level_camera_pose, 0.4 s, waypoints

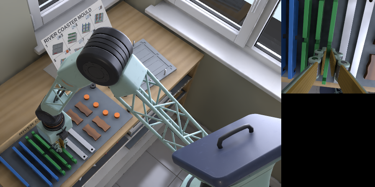R -240 1434 646, 0 100 1, 65 -1 76, 11. Camera 2289, 8 83 56, 100 -9 0
R440859412500600501565499576011

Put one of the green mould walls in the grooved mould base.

R447845420500600500566500575000
